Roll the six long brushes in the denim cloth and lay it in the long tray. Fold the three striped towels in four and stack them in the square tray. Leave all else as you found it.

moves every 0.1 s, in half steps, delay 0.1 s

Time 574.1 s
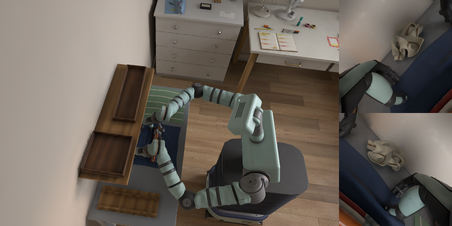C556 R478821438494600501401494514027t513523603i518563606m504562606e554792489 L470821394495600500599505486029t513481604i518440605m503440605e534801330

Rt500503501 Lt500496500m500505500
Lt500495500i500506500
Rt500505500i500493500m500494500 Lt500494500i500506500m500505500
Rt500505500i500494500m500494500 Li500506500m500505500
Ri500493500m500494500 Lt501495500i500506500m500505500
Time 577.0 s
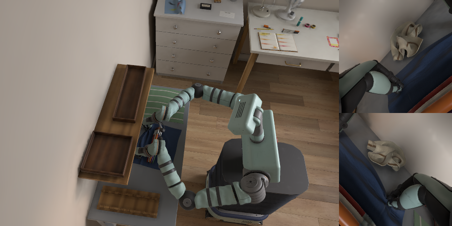C556 R478821438495600501401494514000t512535605i519541605m503538605e554792489 L470822394494600501599506486000t511461604i518461604m504463605e534801330

hold
hold
L501506498
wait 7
L501496498
L499494497499500497500
L499490497500500496500
L501486498
hold
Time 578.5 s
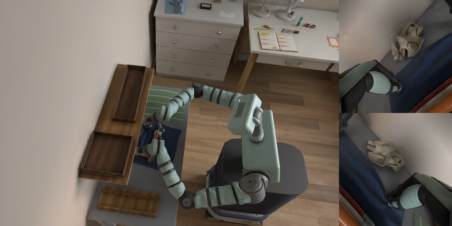C556 R478821438495600501401495514000t512535605i519541605m503538605e554791489 L470821394496600500599504486000t511460604i518461604m504463605e534800330

hold
Lt501503501i500497501m500496501
hold
Lt501502500m500496500
Lt501500499i499502499
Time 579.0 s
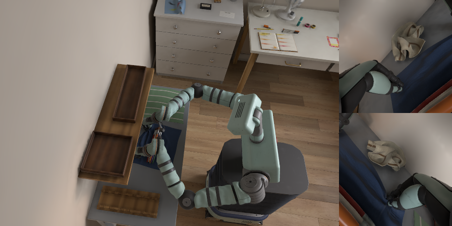C556 R478821438495600501401495514000t512535605i519541605m503538605e554791489 L470820394496600501599504486000t512463605i519457606m503460605e533800330

Lt500499499
Lt500498499
L502500501t500497499i500504499m499500500
hold
L500498500
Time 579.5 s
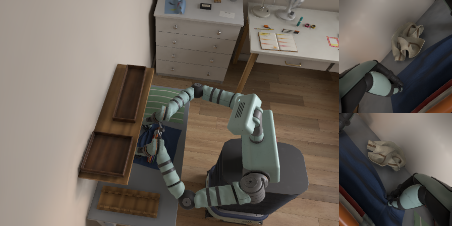C556 R478821438495600501401494514000t512535605i519541605m503538605e554791489 L470820394496600500599504486000t512463604i519457606m503459604e533800331

Lt500499499i499502499
Li500501500m500499501
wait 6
Lm501500500
hold
hold
L500496500499500497500t500499500m500499500
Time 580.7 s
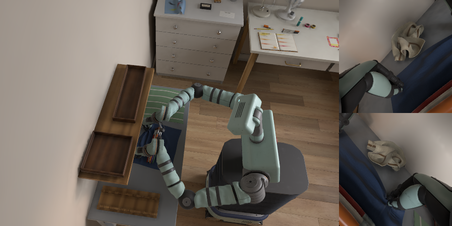C556 R478821438495600501401495514000t512535605i519541605m503538605e554791489 L470820394496600500599504486000t512463604i519458606m503459605e533800331

L496496500500500496500t500506501i501494501m500493501
L493494501500500496500t500516501i500485502m500487501
L493494501500500496500t500520500i501479501m500478502
L495496502498500495500i500481500m500486499
L496496500498500495500i499487499m500491499
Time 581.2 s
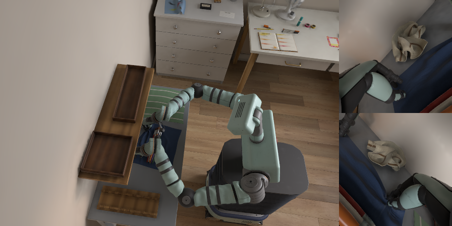C556 R478821438495600501401495514000t512535605i519541605m503538605e554791489 L468820394501600500599499486022t512478605i519444608m503443607e533798332

L494498499i499496498m500497499
L496500500499500497500
L498502499
L500504500t501499501i499501500
Li499500500
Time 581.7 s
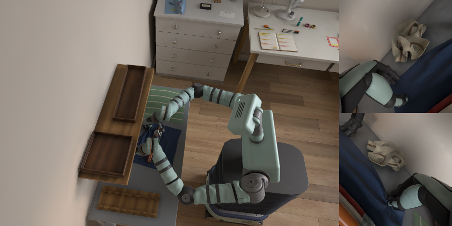C556 R478821438495600501401495514000t512535605i519541605m503538605e554791489 L467820394504600499599496486034t512484604i518438606m503438605e532797334

hold
hold
hold
hold
hold
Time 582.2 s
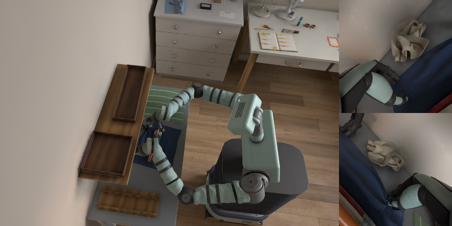C556 R478821438495600501401495514000t512535605i519541605m503538605e554791489 L467821394504600499599496486033t513483605i518438606m503438605e532797334

hold
hold
hold
hold
hold
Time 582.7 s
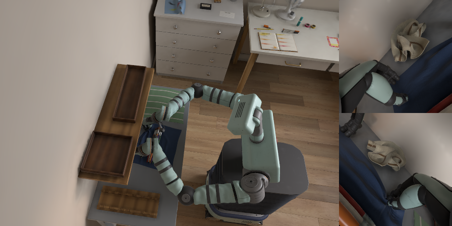C556 R478821438495600501401495514000t512535605i519541605m503538605e554791489 L467821394504600499599496486033t513483605i518438606m503438605e532797334

L503502499
L503504499
L501504498
L502504501
L502504501
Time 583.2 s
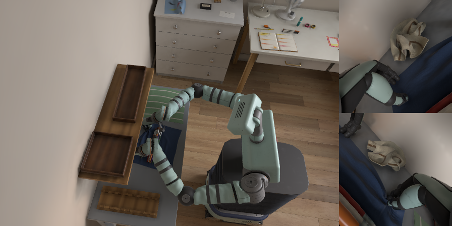C556 R478821438495600501401494514000t512535605i519541605m503538605e554791489 L467821394503600500599497486032t513483605i517438606m503438605e533798334

hold
hold
L503504499
Li501500500
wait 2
Lt500494500i500505500m500505500
L504504500
L507504499t500493499m500505500
L510504499t500494499i500505500m500505500
L510504499t500495500i500505500m500505500
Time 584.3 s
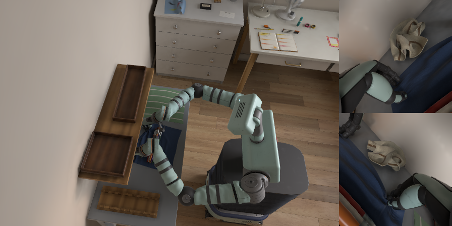C556 R478821438495600501401494514000t512535605i519541605m503538605e554792489 L467821394503600500599497486023t513478605i518441605m503442605e533798334

L508502498i500505500m500505500
L508502498t500497500i500505500m500505500
L508502498t500495500i500505500m500505500
L510502499t500495500i500505500m500505500
Lt500495500i500505500m500505500
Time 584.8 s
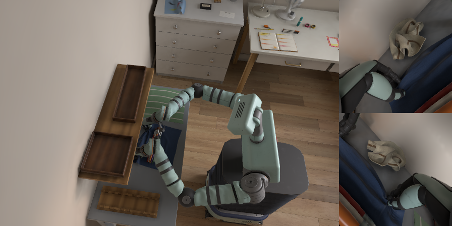C556 R478821438495600501401495514000t512535605i519541605m503538605e554792489 L469821394503600500599497486011t513472605i518448605m504449605e533799333

L507504499t500495500i500505500m500505500
L509504500t500495500i500505500m500505500
L509504500t500495500i500505500m500505500
Lt500494500i500505500m500506500
Lt500493499i500506499m500506499
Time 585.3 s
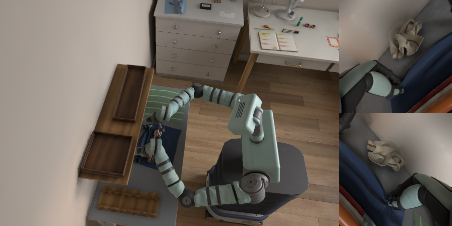C556 R478821438495600501401494514000t512535605i519541605m503538605e554792489 L471821394503600500599497486000t513466605i518454606m503456606e533799332

Lt500492497m500503498
Lt501479493i499514495m501507497
Lt503469487i498520491m501510495
Lt503465484i497522489m501512494
hold
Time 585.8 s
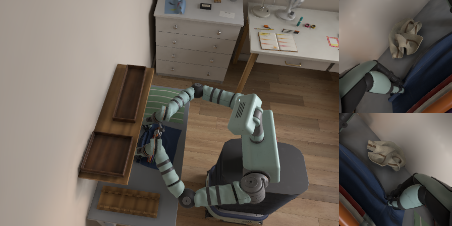C556 R478821438494600501401494514000t512535605i519541605m503538605e554792489 L471821394503600500599497486000t514466606i520456606m504459606e533799332

Li497522489
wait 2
R504496500502500501500 L505496498501500503500
R509488500503500504500 L510488499501500507500
R513480498501500507500 L513478498501500510500i497523489
R517474498501500507500 L515472497502500513500
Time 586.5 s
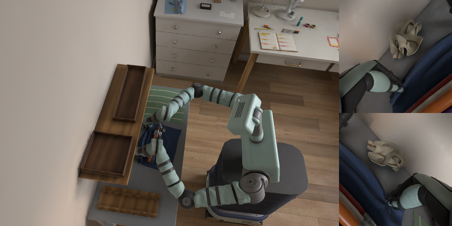C556 R478821438493600502401493514000t512535605i519541605m503538605e554791490 L471821394501600500599499486000t513465606i518455606m503460606e533800331

R519474499501500507500 L518474496502500513500
R520478497502500508500 L518478496502500513500
R520482497503500511500 L517482498501498514500
R520484497501500514500 L519484499502500517500
R523486496502500517500 L522486498503500520500
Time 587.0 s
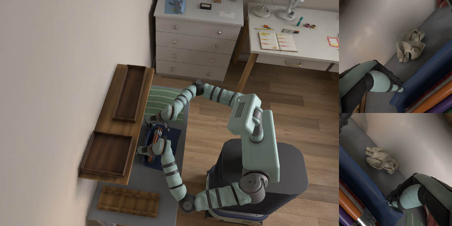C556 R482815438485599503402485513000t512535605i519541605m503538605e556790493 L475815393488599502598512487000t513465606i518455606m503460606e534801326

R525486496502500517500 L523486495503500520500
R527488497503500515500 L523488495501500519500
R528490495503500515500 L524490497501500519500
R527492497502500517500 L524492497504500518500
R527494497501500519500 L525494496504500518500
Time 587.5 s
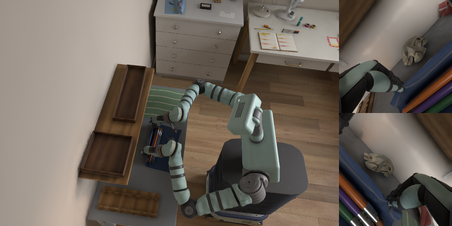C556 R488812437470595505406469513000t512535605i519541605m503538605e559792497 L480812392470595504594531487000t513465606i518455606m503460606e536804321

R528498495504500518500 L525498496503500520500
R528500495504500518500 L527500497503500520500
R528500495501500519500 L527502497501500519500
R528500495503500520500 L525502496501500519500
R527504497504500518500 L524502497502500517500
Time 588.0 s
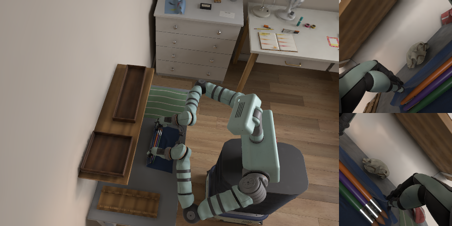C556 R495811436453588506413453512000t512535605i519541605m503538605e562796500 L486811392453588506587548488000t513465606i518456606m503460606e540810317

R523502496503500515500e509512505 L522500498503500515500e509508489
R514500499e504504505 L514500499
R507498499501500503500e502500501 L505500498501500503500
hold
hold
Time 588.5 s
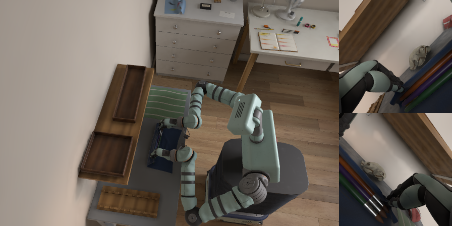C556 R499812436444582508418443511000t512535605i519541605m503538605e564799501 L490812391444582508581557489000t513465606i518456606m503460606e542812314

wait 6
L503496499
hold
hold
R504498497500500504500 L504498500500500504500
R506500497501500507500 L507500499501500507500
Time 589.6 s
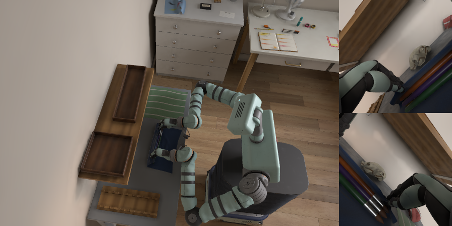C556 R499812436443582508419443511000t512535605i519541605m503538605e564799501 L490812391443582508581557489000t513465606i518456606m503460606e542812314

R510502499501500510500 L508502498501500510500
R510504499502500513500 L508504498502500513500
R508504498502500513500 L510502499502500513500
R508504498500500512500 L510502499502500513500
R510502499500500512500 L509504500502500513500
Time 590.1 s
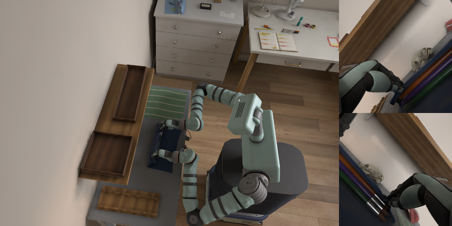C556 R500813435435576509425435510000t512535605i519541605m503538605e565802501 L491813391435576509575565490000t513465606i518456606m503460606e544814312

R510502499500500512500 L509502500500500512500
R508502498501500510500 L507500499500500509500
hold
L503498499
hold
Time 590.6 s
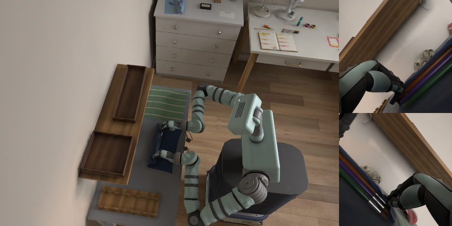C556 R502814435430571510430429510000t512535605i519541605m503538605e566805501 L492814391430571509570571490000t513465606i518456606m503460606e545816311

hold
hold
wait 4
Li497522489
Rt504521491i497488494m501497497 Lt502476490i498516493m501505496
Rt502505497i499501499m501505499 Lt500493496i499502498m500496498
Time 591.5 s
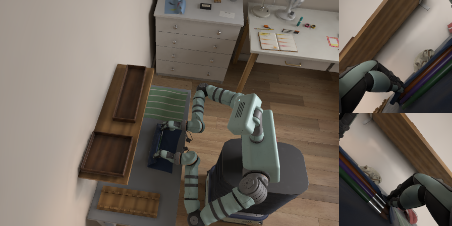C556 R502814435430571510430429510000t511535605i519541605m503538605e566805501 L492814391430571509570571490000t513465606i518456606m503460606e545816311

Rt502493500i500510501m500512501 Lt500506499i500493500m500489500
Rt502490500i499511500m500512501 Lt500509499i500491500m500489500
Rt503487501i498510500m500509501 Lt500510499i500494499m500490501
Rt501493500 Lt499506500i500497499m500496500
Rt500498500i499501500 Lt500502500i500501499m500499500
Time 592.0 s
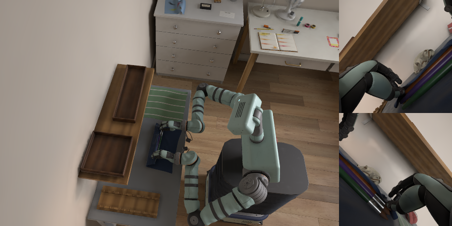C556 R502814435430571510430429510009t513529604i519551605m503550605e566805501 L492814391430571509570571490010t513471605i518448606m504449605e545816311

Lm500501500
Lt500499500
Rt500501500 Lm500501500
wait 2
R507502499 L508502498
R514506499 L515508497
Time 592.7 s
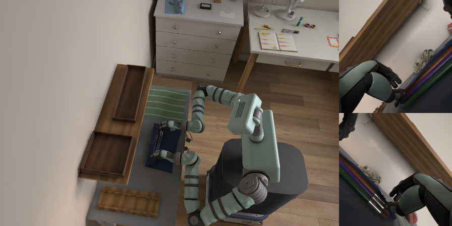C556 R502814435430571510430429510012t513527604i518552605m503552605e566805501 L493814391430571509570571490012t513473604i518449605m504449605e545816311

R520508497 L520508497e504506497
R523506496e502506501 L522506498e504506497
R524502497498500495500 L523502496500500496500e504508500
R525496496499500490500 L525496496499500490500e504508505
R523494495499500490500 L525494496499500490500e503508506
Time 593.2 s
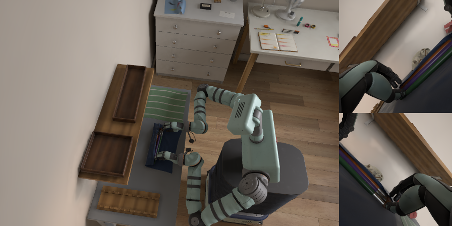C556 R507817434432573509428431510012t513527604i518552605m503552605e568807502 L498817390432572509572569490012t513473604i518449605m504449605e547819311

R523490496499500490500 L523490496499500490500e502508508
R519488499499500486500 L519488499499500486500e499508513
R517488498498500483500 L517488498498500483500e497506517
R515488497498500483500 L515488497498500483500e497506519
R515486497498500483500 L514486499498500483500e497508521
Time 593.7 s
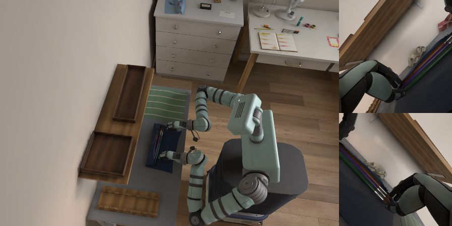C556 R512815434442581508420441511012t513527604i518552605m503552605e567808501 L503815389442581508580559489012t513473604i518449605m504449605e547821313

R515484497498500483500 L514484499496500482500e499508527
R515484497498502483500 L517484498496500482500e498508529
R515486497498502483500 L515486497498498483500
R513488498497500485500 L511488497499498486500
R507490499499500490500 L507490499498500492500
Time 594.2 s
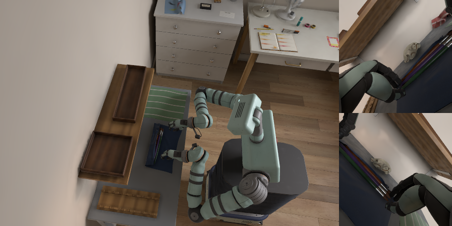C556 R516812433456589506411455512012t513527604i518552605m503552605e565809497 L507812389456590506589544488012t513473604i518449605m504449605e547824321

L504494500
hold
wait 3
L503494499
hold
hold
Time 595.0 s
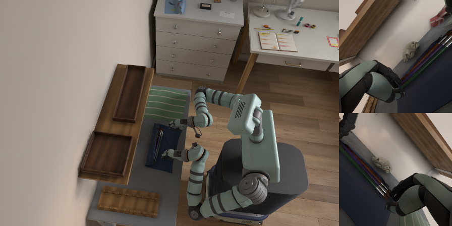C556 R517812433458591506410458512012t513527604i518552605m503552605e564809497 L508811389458591505590542488012t513473604i518449605m504449605e547825323

hold
R500496504499494502500t500495500i500505500m500505500 L498496495502506501500t500506500i500495500m500495500
R499494511499488502500 L495494488502512501500
R497490519501480503500 L490490481501520503500t500505500i500495500m500495500
R493488526500474504500 L486488476501526503500
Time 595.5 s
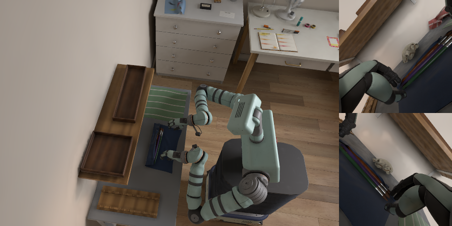C556 R516811435457590503410457507019t513523604i518556605m503555605e566807500 L507811387458590509589543482020t513477604i518445605m504445605e547823319

R491488529500470504500t500499500 L485488473503530504500
R491488529498468503500 L485488473503532504500e525466418
R489488528498468503500 L483488472503532504500
R488490530499468506500 L483488472503532504500
R488492530497468505500 L482490474503532504500
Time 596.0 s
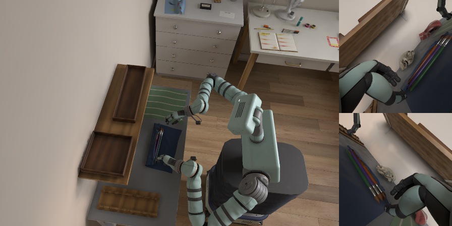C556 R513809443455589490413454481022t513522604i518557605m503556605e581799517 L502809380459589522579546459023t513478604i518443605m504443605e552814298

R487492527498468503500 L479492477504532505500
R486494522498468503500 L479494479504532505500
R485496519497468505500 L480496482504532505500
R486498517495468504500 L478498486504530505500
R487498516495468504500 L478498490505530503500
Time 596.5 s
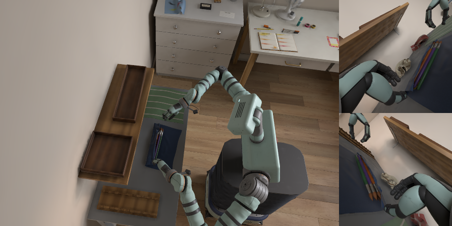C556 R508808449457586473426450456022t513522604i518557605m503556605e595788525 L495808375465586537559551437023t513478604i518443605m504443605e559807285

R485500515494468506500 L480500491507532504500
R483502514493468505500 L479502493507530504500
R481502514494470506500e485510494 L476502494507530504500
R480502512494470506500e479552488 L475504495507532504500
R483502509494468506500 L475504495507532504500
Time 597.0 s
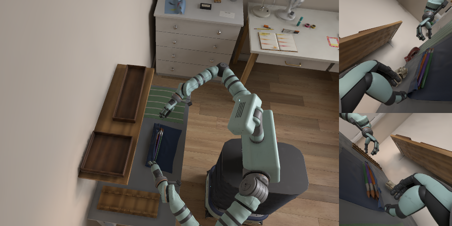C556 R503809453462583459442444441022t513522604i518557605m503556605e594783525 L489809373475583550540556428023t513478604i518443605m504443605e559806285

R483504509494468506500 L477504496505530503500
R483502509493468505500 L478502499505530503500
R483502509493468505500 L478504499507532504500
R482504508495470504500 L477504496507530504500
R482504508495472504500e452534459 L479504497505528503500
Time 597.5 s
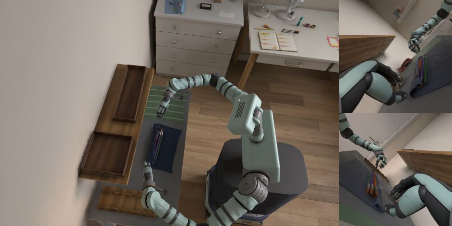C556 R498811455473578444464438430022t513522604i518557605m503556605e586800519 L482810373489579561516562423023t513478604i518443605m504443605e552812296

R487502507498478503500e458530461 L485502498503522502500
R493502505499486502500e469518469 L489500499503514502500
R499496502499492502500 L497496498501508503500
hold
hold
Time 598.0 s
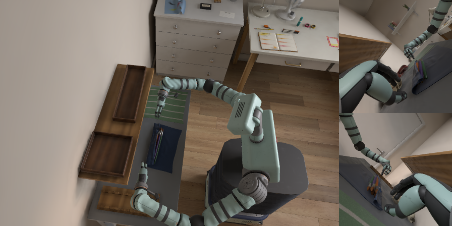C556 R495812457480576438477435427022t513522604i518557605m503556605e578806511 L479811373497577564503564423023t513478604i518443605m504443605e545810304

hold
R499498490503500499500t500497500i500503500m500503500
R497496480505500498500t500491500i500509500m500509500e484506487
R497496476507500499500e484508484
R497496476508500498500e483504486
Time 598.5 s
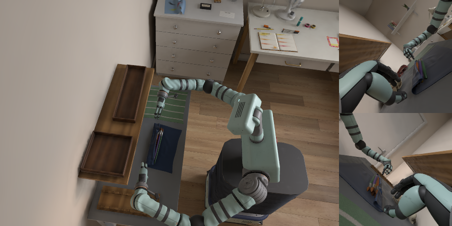C556 R495812454481578441476438425031t513518604i518562605m503561605e577806510 L479812373497577564503564423023t513478604i518443605m504443605e545810304

R497494476506500497500
R497496476505500498500
R496496475507500499500
R496496475508500498500
R496498475508502498500
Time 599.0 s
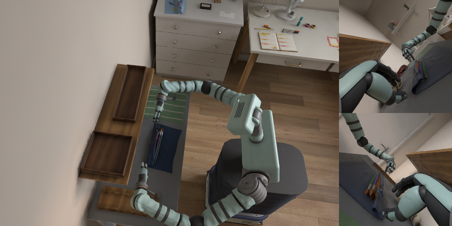C556 R493812448483582446475443421039t513513604i518566605m503565605e573806508 L479811373497577564503564423023t513478604i518443605m504443605e545810304

R497498476508502498500
R496500477508500498500
R496502477507500499500
R499510481504500500500
R501514487
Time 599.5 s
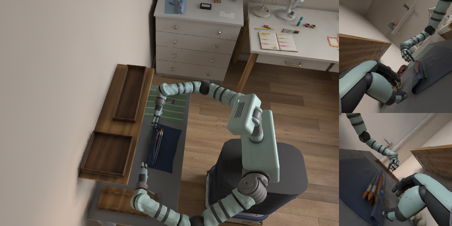C556 R492813442484586452474450418039t513513604i518566605m503565605e570804506 L479811372497577564503564423023t513478604i518443605m504443605e545810304

R501516494
R502516497
hold
R503500499
hold
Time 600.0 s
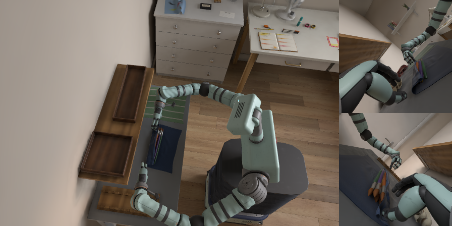C556 R491817440484586452474450418039t513514604i518566605m503565605e569806504 L479811372497577564503564423023t513478604i518443605m504443605e545810304

hold
Rt500499500
hold
R503498499
R503500499t500499501
R501500498
R501500498
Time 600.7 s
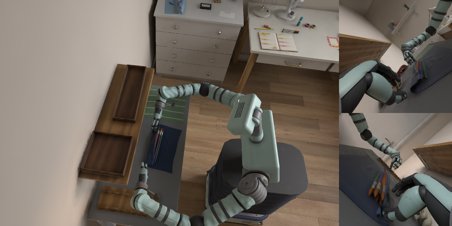C556 R491818440484587452474450418039t512514604i518566605m503565605e569806504 L479811372497577564503564423023t513478604i518443605m504443605e545810304

hold
Rt500498500
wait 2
R498500499t500497500
R493500501
R490500501
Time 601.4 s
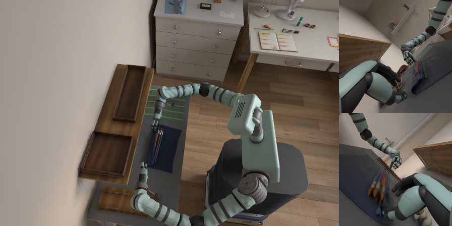C556 R491818440484587452474450418039t513514605i518566605m503565605e569806504 L479811372497577564503564423023t513478604i518443605m504443605e545810304

R489500503
R487500502500500500500
R487500502t499496500
R487500502t498496500
R487498502
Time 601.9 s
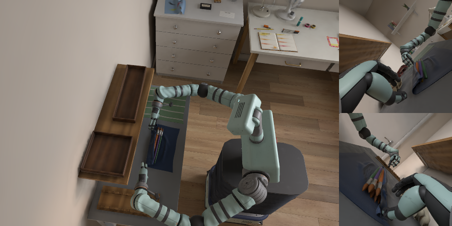C556 R487818441485587452473450418039t514514605i518566605m503565605e566805502 L479811372497577564503564423023t513478604i518443605m504443605e545810304

R487498502t498495500
R488500505t498496500
R494500503
R497500501t498496500
Rt497496500
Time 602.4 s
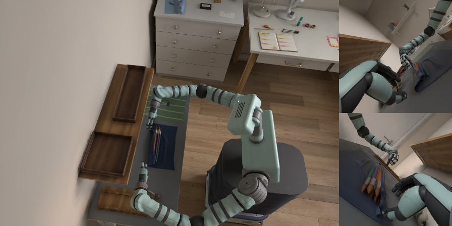C556 R484818441485587452473450418039t514513604i518566605m503565605e564805499 L479811372497577564503564423023t513478604i518443605m504443605e545810304

hold
hold
Rt498495500 L510494508497496498500t500494500i500504500m500505500
Rt498495500 L518490517492494498500
L529488525488492498500i500504500m500505500
L538486535483488497500t500499500i500501500m500501500
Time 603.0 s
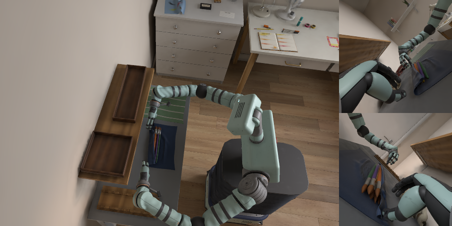C556 R484818441485587453473450418040t513513604i518566605m503565605e564804499 L481811375496579561506561421015t513474605i518446605m504447605e546810302

L546482541480484498500t501493498i500504499m500503499
L548480545479482497500t500499500i500501500m500501500
L549482548478484495500t500495498i500503499m500502499
L549482548478484495500t501489496i499507498m500504498
L544484552480484496500t500501500i500499500m500501500
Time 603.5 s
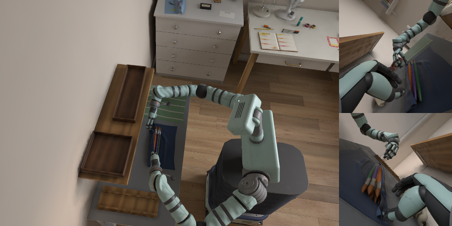C556 R484818441485587452473450418040t512513604i518566605m503565605e564805499 L493807386491590542521543412007t513469603i518449604m504449605e547803296

L540488556480484496500t500496499i500502500m500502500
L534496562481486494500t501493497i500505498m500503499
L529502571483486493500t499506502i500499501m500498501
L527504575486488492500
L525504575486488492500t499509503i500496502
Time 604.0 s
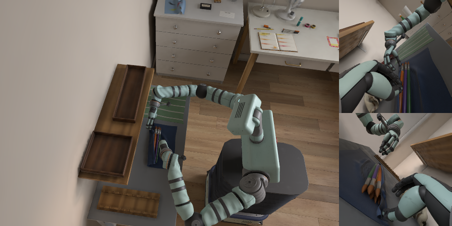C556 R484818441485587453473450418040t512513604i518566605m503565605e564804499 L503807402491597524535526410001t513465602i517452604m504452604e539792304

L524506573485488494500
L524508573485488494500
L523506574486488492500
L523506574486486492500
L522510572485486494500
